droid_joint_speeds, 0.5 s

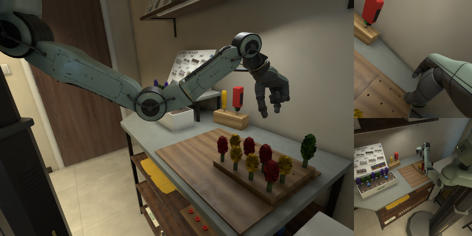R joints 73 50 73 9 -87 -32, 342 -715 204, -15 -14 -98, 74 -68 -1, 32, tips 19 21 149, 19 92 150, 8 53 89, -13 49 80. Torso joints 613. Base. Camera -368 -574 446, 89 27 -35, 26 -96 -8

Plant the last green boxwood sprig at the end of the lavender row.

[0.26, 0.38, -0.92, 0.18, 0.48, -0.34, 0.72, 0.000, 0.000, 0.000, 0.000, 0.000, 0.000, 0.000, 0.000, 0.000, 0.000, 0.000, 0.000, 0.000, 0.000, 0.000, 0.000]
